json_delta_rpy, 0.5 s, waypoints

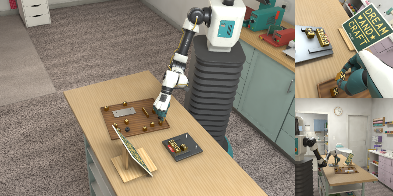R 520 -354 87, 0 1 -100, 92 -39 0, 8, tips 15 30 124, 16 61 126, 7 45 62, -10 43 56, -22 42 51. Base. Camera 1797 -441 1204, -79 0 -61, -4 100 4

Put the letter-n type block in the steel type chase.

{"arm": {"position": {"x": 57.2, "y": 50.8, "z": -0.4}, "rotation": {"roll": -0.4, "pitch": 0.1, "yaw": -36.7}, "grip": 0.00, "thumb": {"thumb_x": 4.1, "thumb_y": 27.0, "thumb_z": -10.1}, "index": {"index_x": 3.7, "index_y": -26.4, "index_z": -11.5}, "middle": {"middle_x": 0.0, "middle_y": 0.0, "middle_z": -0.1}, "ring": {"ring_x": -0.1, "ring_y": 0.2, "ring_z": -0.2}, "little": {"little_x": 0.8, "little_y": -0.8, "little_z": 0.7}}, "base": {"forward": -0.1, "left": 0.0, "turn_left": 0.0}}
